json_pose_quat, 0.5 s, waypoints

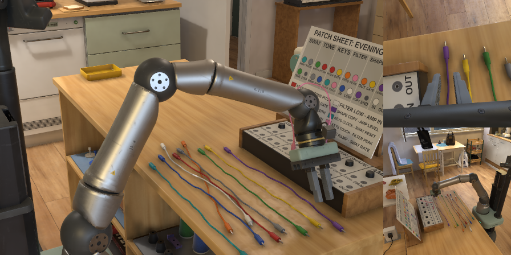R 557 -205 54, -5 -50 -87, -100 10 0, 21. Base. Camera -234 -982 677, 45 80 -39, 87 -49 0
{"arm": {"position": [0.557, -0.205, 0.054], "rotation": [0.193, 0.650, -0.715, 0.173], "gripper": 0.021}, "base": [0.000, 0.000, 0.000]}

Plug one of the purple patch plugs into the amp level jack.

{"arm": {"position": [0.551, -0.257, 0.019], "rotation": [0.193, 0.647, -0.718, 0.172]}}
